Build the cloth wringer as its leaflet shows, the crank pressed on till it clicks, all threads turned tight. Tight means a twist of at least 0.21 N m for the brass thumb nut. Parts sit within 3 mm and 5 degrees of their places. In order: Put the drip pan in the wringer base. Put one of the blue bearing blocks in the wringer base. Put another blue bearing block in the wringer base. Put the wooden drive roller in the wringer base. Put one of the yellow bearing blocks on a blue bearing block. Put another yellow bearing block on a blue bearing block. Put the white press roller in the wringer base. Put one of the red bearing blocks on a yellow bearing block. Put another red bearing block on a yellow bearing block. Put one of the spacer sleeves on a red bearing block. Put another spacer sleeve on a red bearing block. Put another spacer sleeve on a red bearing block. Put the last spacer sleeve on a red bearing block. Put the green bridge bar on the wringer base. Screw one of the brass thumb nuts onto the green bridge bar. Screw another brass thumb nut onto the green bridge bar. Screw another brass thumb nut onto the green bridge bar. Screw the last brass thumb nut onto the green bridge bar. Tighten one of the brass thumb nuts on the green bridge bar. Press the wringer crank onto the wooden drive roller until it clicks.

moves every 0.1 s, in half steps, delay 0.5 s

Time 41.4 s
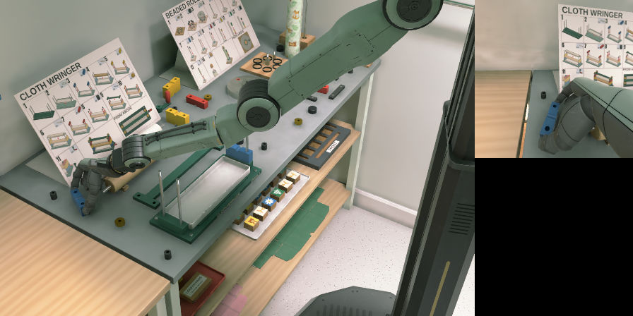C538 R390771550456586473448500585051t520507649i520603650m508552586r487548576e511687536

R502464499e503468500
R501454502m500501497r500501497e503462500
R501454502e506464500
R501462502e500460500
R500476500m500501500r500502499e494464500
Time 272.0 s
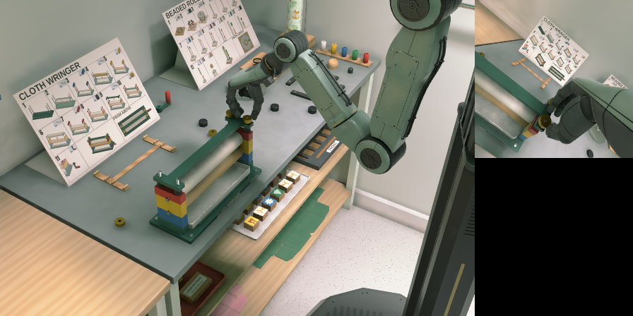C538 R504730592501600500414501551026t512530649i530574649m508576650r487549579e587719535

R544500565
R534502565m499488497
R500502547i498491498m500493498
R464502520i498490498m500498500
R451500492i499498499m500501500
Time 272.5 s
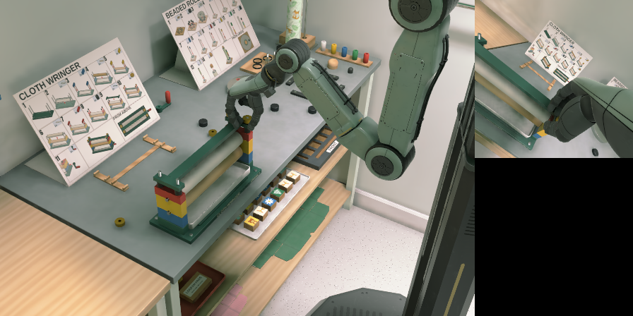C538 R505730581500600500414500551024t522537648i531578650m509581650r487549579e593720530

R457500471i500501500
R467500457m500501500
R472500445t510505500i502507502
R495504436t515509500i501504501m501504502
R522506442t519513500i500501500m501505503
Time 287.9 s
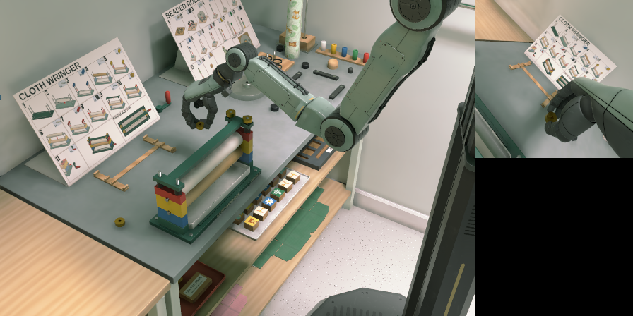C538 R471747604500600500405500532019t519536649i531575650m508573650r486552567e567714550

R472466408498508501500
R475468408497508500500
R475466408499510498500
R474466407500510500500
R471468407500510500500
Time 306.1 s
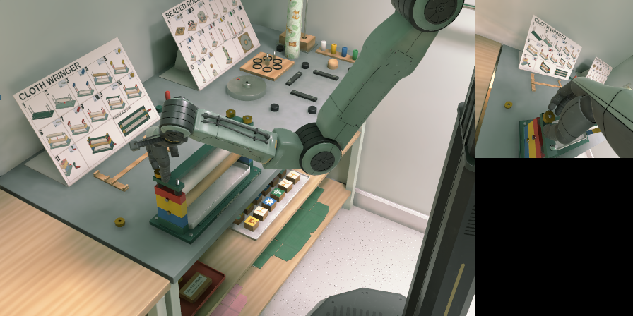C538 R452730530500600501465499594033t520530649i531582650m508582650r486548579e544706518

R419510503505480503500
R414544504505480503500
R423568505505484503500
R433582504505486506500
R444588502504486507500
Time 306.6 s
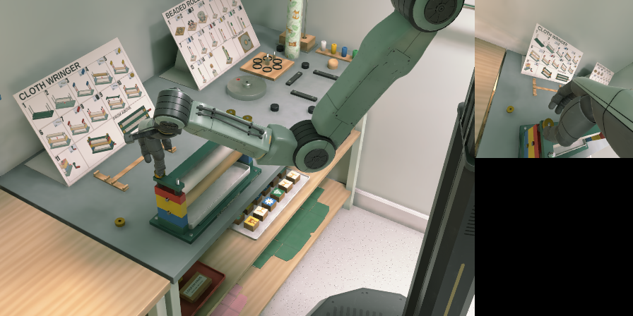C538 R446724530499600502460498592040t519527648i531585650m508585650r486548580e540704518

R457596502502486506500
R470594502501488504500
R486580502501492504500
R496554501501496504500
R500526500
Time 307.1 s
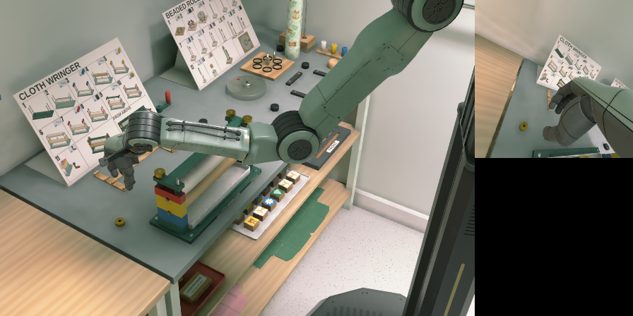C538 R425740531497600507445493584040t519526649i531586650m508585650r486548580e531697518

R502506499
hold
hold
R500522500500498500500
R502542499
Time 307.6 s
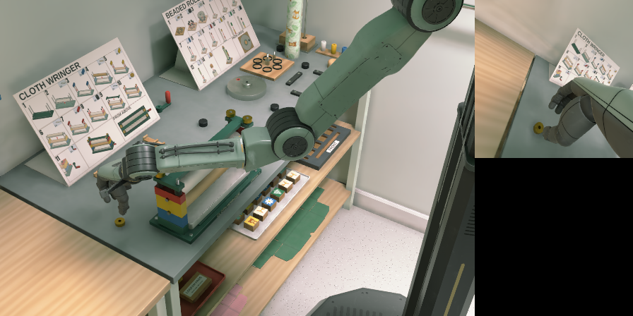C538 R419760531494600508439490579040t519526649i531586650m508585650r486548580e529695519

R503550500
R502548499
R500540500
R500528500
R500514500
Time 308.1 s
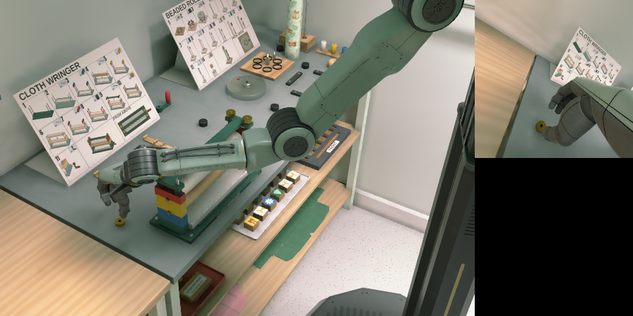C538 R419763531494600508439490578040t519526649i531586650m508585650r486548580e529696519

R500504500
hold
Rt501500500
Rt501502500i500498500m500498500
Rt501505500i500495500m500495500
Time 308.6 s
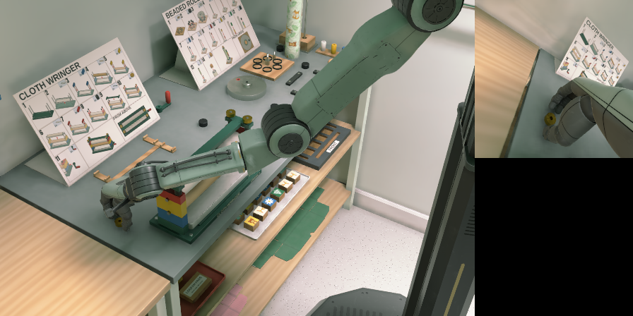C538 R419774531494600508439490578040t519526649i531586650m508585650r486548580e526693518

Rm500495500
Rt500505500i500495500m500495500
Rt500504500i500495500m500495500
Rt500504500i500495500m500495500
Rt500504500i500495500m500495500
Rt500504500i500495500m500495500
Rt499500500i500499500m500495500
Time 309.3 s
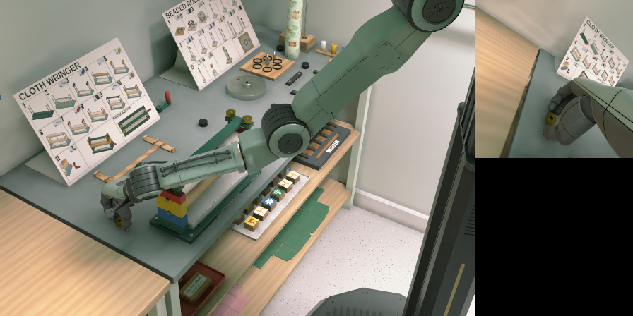C538 R419774531494600507439490578033t519530649i531582650m508581650r486548580e526693518

Rt500502500i500499500m500499500
Rt500506499i499497499m500499499r500500499
Rt501510498i499495499m500497498r500500496
Rt501511497i499494498m500496498
Rr500500496
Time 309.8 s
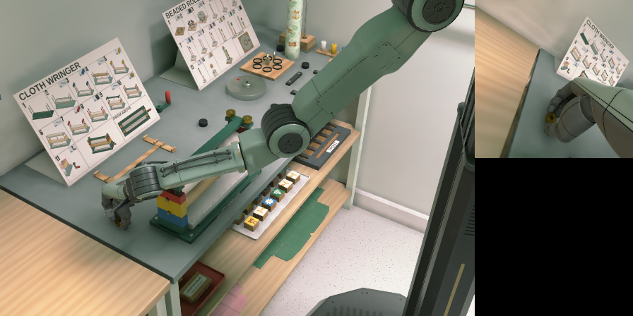C538 R419774531494600507439490578022t520534649i531575650m508574650r486548580e526693518

Rt501511497i499493498m500494498r500500497
Rr500500497
Rr500501497
R500496500m499495498r500501497
R500476500
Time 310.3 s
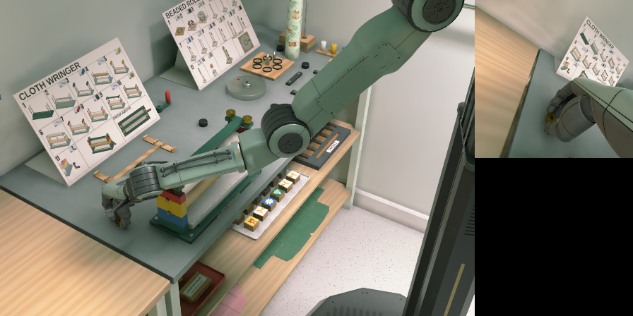C538 R419774531494600507439490578019t520535649i531574650m508573650r486548577e526693518

R499448498502498499500r500501497
R500422500
R503408500500496500500
R509400498500496500500r500502498
R516398497500494500500
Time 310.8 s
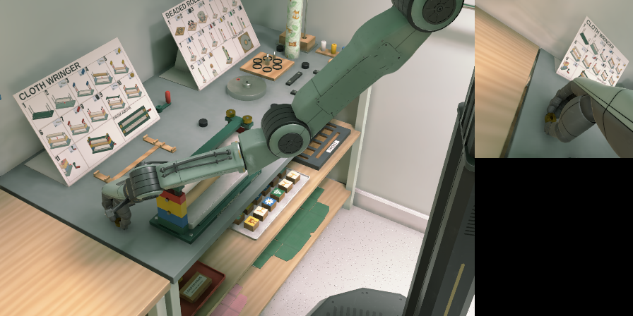C538 R420774531494600508439490578019t520535649i531574650m508572650r486549572e526693518

R525400492500492500500
R538406492500492497500
R552414487500490497500
R564424486500490500500
R577438482500488500500
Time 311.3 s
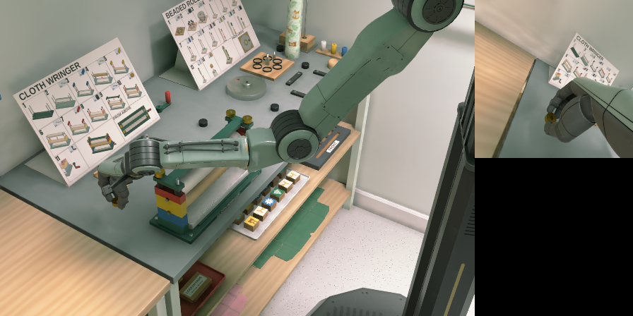C538 R420752531494599508437490577019t520535649i531574650m508572650r486551568e532698519

R590450479500486497500
R598466477500484497500
R601478478500482497500
R584500482500482497500
R555524488499484498500
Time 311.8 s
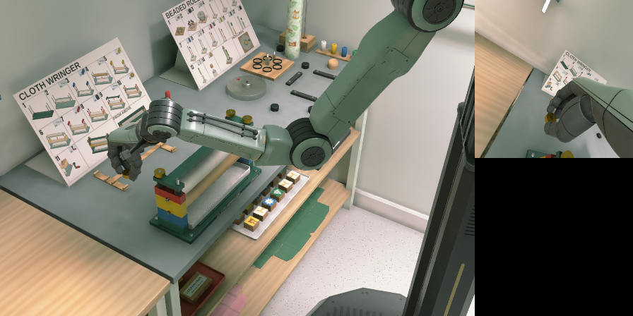C538 R432727528492599507430489571019t520535649i531574650m508572650r486552567e540704519

R529528494499490498500
R510514497
R502504499500500497500
hold
hold
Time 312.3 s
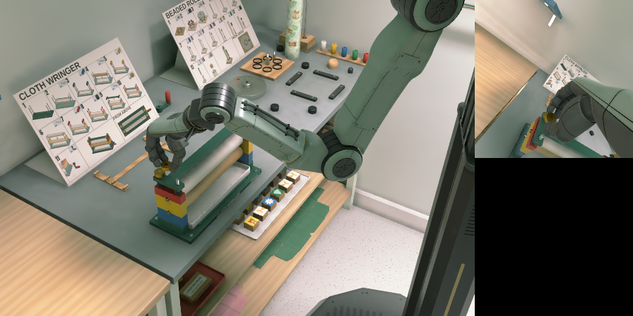C538 R458719522491599506420489559019t520535649i531574650m508572650r486552567e559713521

R501500502497500500500
R501502504
R501506504497500500500
R500508500
R500508500
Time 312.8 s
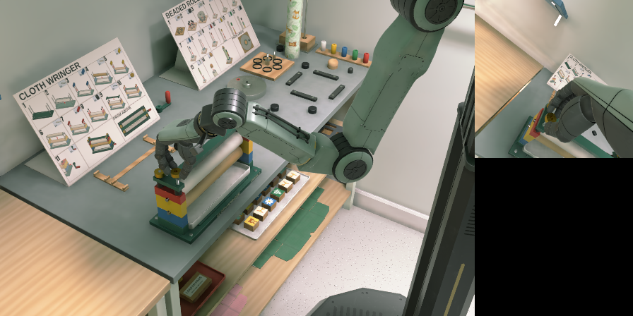C538 R461723521492600506417490555019t520535649i531574650m508572650r486552567e564715522

R500508500t500511497
R500508500
R500508500
R500510500
R500510500
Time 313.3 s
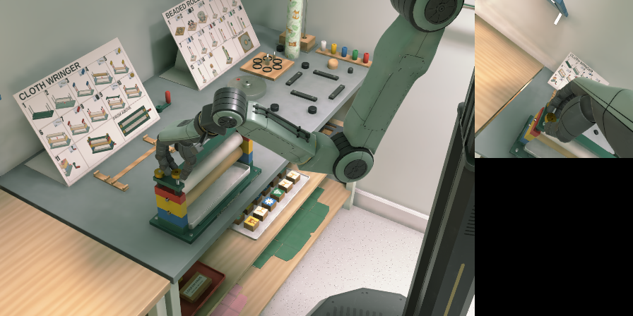C538 R462724522492600504417492555019t520535649i531574650m508572650r486552567e565715522

R500508500
R500508500
R500506500
hold
hold
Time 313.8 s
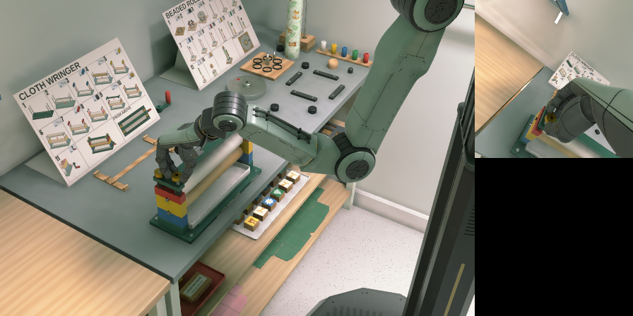C538 R462726522492600504417492555019t519535648i531574650m508572650r486552567e566716523

Rm500496499
R500500500t500505499i500497499m500498499
R497502503499498498500t500499500i500501500m500500499
R486504509495494491500m500501500
R473504512494492484500i500501500
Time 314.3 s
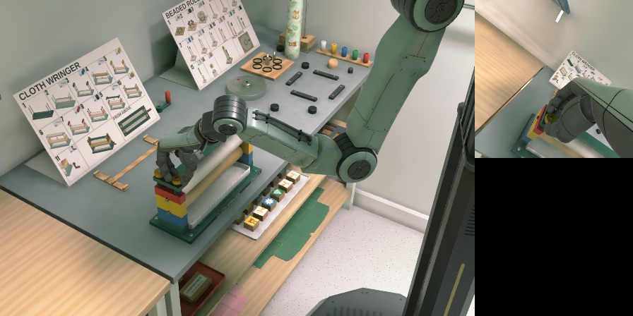C538 R462728521492600504417492555019t519535649i531573650m508572650r486552567e567716523

R468504493495494488500t500502499i500502500m500502500
R475504467t501506499i500502500m500502500
R500502456t502509498
R529502463t501506499
R543500498i500502500m500503500r500498505
R542500538t500501501m500502500r500497507
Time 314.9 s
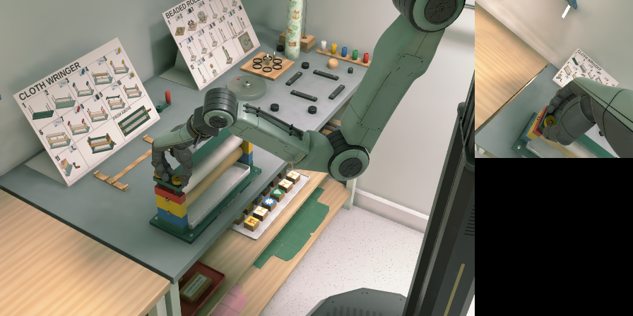C538 R459729522500600500415500552030t518525650i531574650m508573650r486552567e562714523

R543502563m499495498r500498506
R537502566m499488496
R502504546i498492499
R463502518i498491499m500499500
R453500490i499498500m500501501r500499502
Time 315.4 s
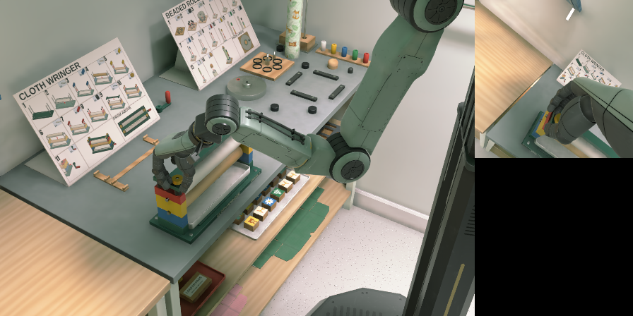C538 R462729516499600500414499551029t519534648i531577650m509586652r486551570e563714521

R460502468t500501500r500499504
R470500455i501503500
R475500448t509507499i501504500
R495502444t512512499m501503501
R521504456t508512498
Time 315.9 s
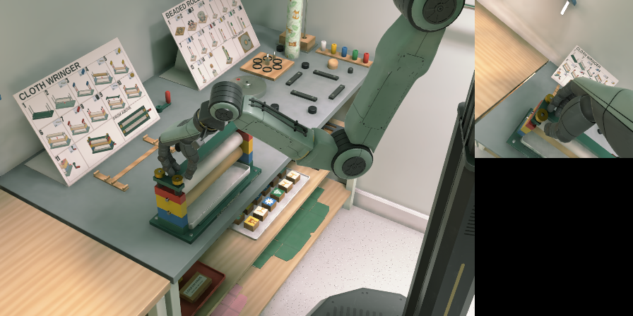C538 R462729527500600500414500551024t519534649i531576650m508577649r486549574e565715525

R540500501t501502499i500499500r500500501
R546498542t498498500i500499500
R545500566
R536502564m498488497
R500504544m499493498
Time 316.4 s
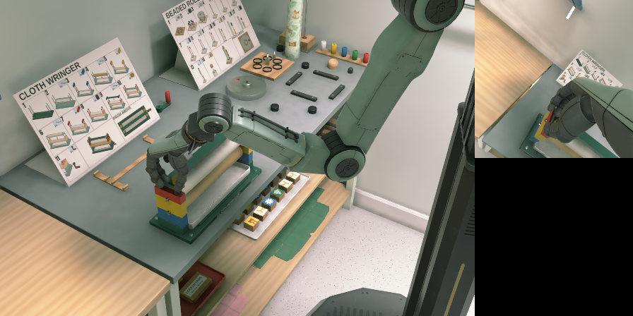C538 R458729515500600500414500552024t521535649i531578650m508577650r486548578e559713521

R463502518i498491499m500499500
R453500490i499498499
R461500470i499500500r500500501
R470500458i501503500
R475500448t509507500i501503501
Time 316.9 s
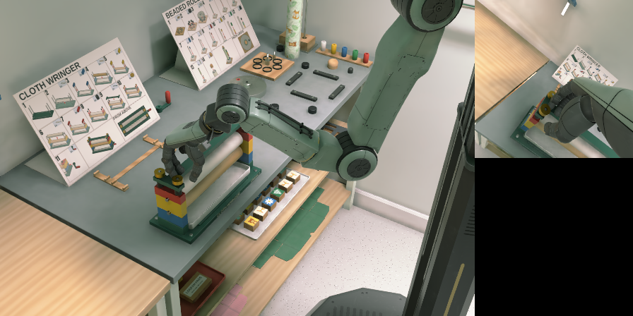C538 R467729526500600499414500551026t520535648i532581650m508577650r486548579e568716525

R495502444t511512499m501503501
R521504456t507512499
R540502501t501503500
R546498542t498499500
R545500566
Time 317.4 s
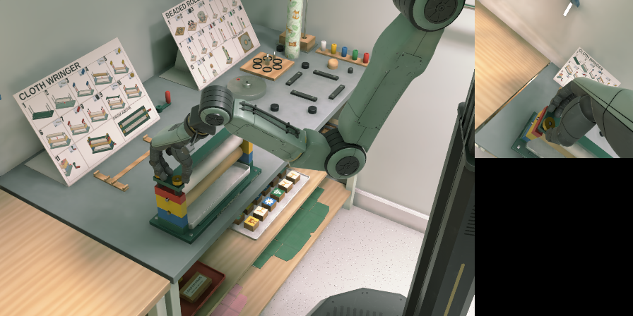C538 R458729522501600500414501552032t513525649i531577649m508575649r486548580e560714523

R537502566t498498500m498488497
R500504544i498491498m499493498
R461502519i498491498m500499499
R453500490i499498499m500501500
R461500470i500500501
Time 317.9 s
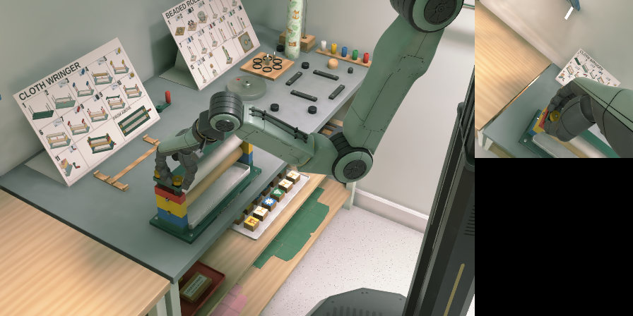C538 R464729520499600500414499551029t521536648i532582651m510587652r486548580e564715522

R470500455i501503501
R476500447t510506500i501504501
R495502441t513511499i500502500
R521504456t509511499i500501500m500502501
R538502502t501502500i500499500
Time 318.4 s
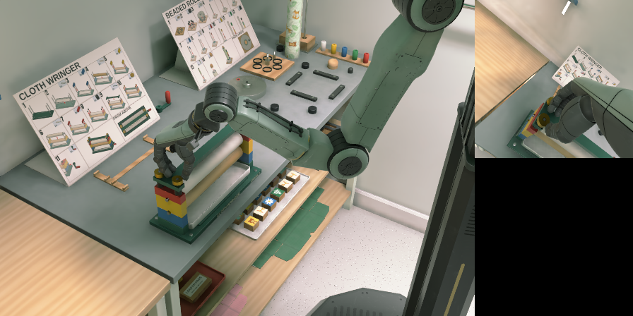C538 R460729526501600500414501552025t513532649i530574648m508577649r486548580e563715525

R544498544t498499500
R545500566t497498500m499496499
R537502566m499488497
R502504546m500493498
R463502518i498491498m500499499
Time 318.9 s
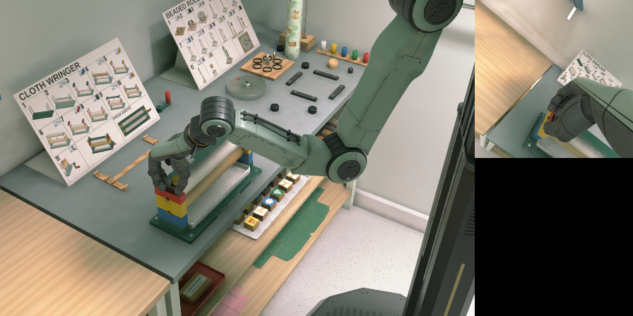C538 R460729514500600500414500551023t523537648i531578650m508578650r486548580e561714520

R453500490i499498499m500501500
R461500470
R470500455i501503501
R475500448t509506500
R495504444t512511500
